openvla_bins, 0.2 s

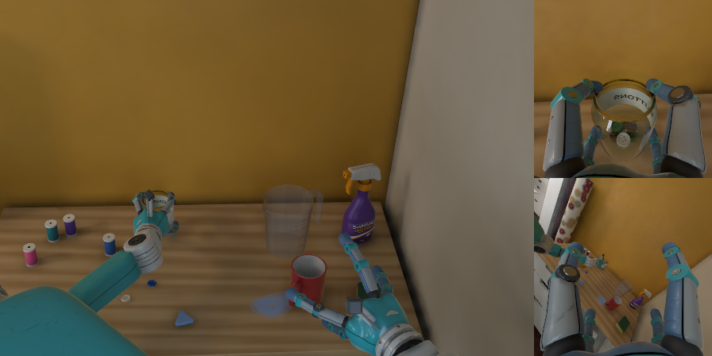R 99 148 995, -49 -47 73, 86 -15 48, 126, tips 0 -73 123, 72 0 123, 0 72 123, -72 0 123. L -268 74 1716, -1 -41 91, 73 -62 -27, 93, tips 0 49 123, 44 0 123, 0 -57 124, -61 0 124. Camera 1178, 3 -80 -60

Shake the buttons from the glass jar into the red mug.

128 128 128 128 128 128 255 128 128 128 128 128 128 128 128 128 128 128 128 147 121 104 129 124 142 158 128 128 128 128 128 128 128 128 128 128 128 128
